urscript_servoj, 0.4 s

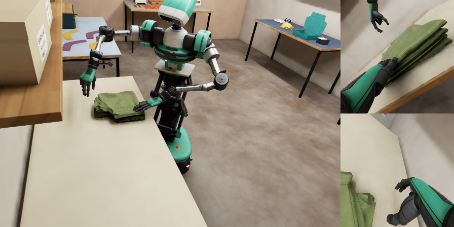R joints 93 59 -94 86 -110 52 -156, 616 -328 983, 2 -10 -99, 99 14 0, 72, tips 15 3 124, 24 90 126, 6 90 126, -10 40 66, -21 39 60. L joints 51 42 -83 109 20 -33 39, 435 -16 812, 19 -19 -96, -64 72 -27, 30, tips 56 -104 74, 27 -144 97, 5 -154 100, -17 -145 97, -40 -123 86. Torso joints 290. Base. Camera 1709 512 1748, -80 -23 -56, -34 94 9
servoj([1.6293, 1.0384, -1.6355, 1.5022, -1.9227, 0.9132, -2.7229]) # right
rq_move(64) # right
set_thumb([0.015, 0.003, 0.124]) # right
set_index([0.024, 0.090, 0.126]) # right
set_middle([0.006, 0.090, 0.126]) # right
set_ring([-0.010, 0.040, 0.066]) # right
set_little([-0.021, 0.039, 0.060]) # right
servoj([0.8835, 0.7339, -1.4451, 1.9071, 0.3511, -0.5788, 0.6825]) # left
rq_move(176) # left
set_thumb([0.056, -0.104, 0.074]) # left
set_index([0.027, -0.144, 0.097]) # left
set_middle([0.005, -0.154, 0.100]) # left
set_ring([-0.017, -0.145, 0.097]) # left
set_little([-0.040, -0.123, 0.086]) # left
set_torso([0.290])
set_base([0.000, 0.000, 0.0000])

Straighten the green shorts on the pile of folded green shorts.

servoj([1.6287, 1.0335, -1.6354, 1.4947, -1.9202, 0.9129, -2.7261]) # right
rq_move(63) # right
set_thumb([0.015, 0.004, 0.124]) # right
set_ring([-0.010, 0.041, 0.066]) # right
set_little([-0.021, 0.039, 0.059]) # right
servoj([0.9130, 0.7295, -1.4634, 1.8788, 0.4103, -0.5849, 0.6587]) # left
rq_move(187) # left
set_index([0.027, -0.142, 0.098]) # left
set_middle([0.004, -0.148, 0.108]) # left
set_ring([-0.018, -0.141, 0.102]) # left
set_base([0.000, 0.000, 0.0002])
